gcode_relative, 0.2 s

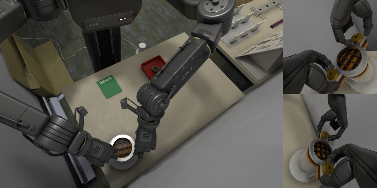R 573 -165 166, -2 -2 -100, 68 73 -3, 31, tips 13 18 104, 20 61 105, 5 61 105, -8 33 53, -18 33 47. L 593 -53 166, -1 1 -100, -88 47 1, 31, tips 12 -18 104, 20 -61 105, 5 -61 105, -8 -34 52, -18 -33 48. Base. Camera 640 -125 722, -35 24 -90, 38 92 10

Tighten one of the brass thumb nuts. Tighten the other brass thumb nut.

T1 G91 G1 X0.3 Y-1.1 Z0.1 A-0.2 B0.2 C23.0 S31.0
T2 G91 G1 X0.0 Y-0.4 Z-0.3 A0.2 B0.0 C22.8 S31.1
T2 M100 (ring) 0.0 -0.2 1.3
T2 M100 (little) 0.5 1.0 1.0
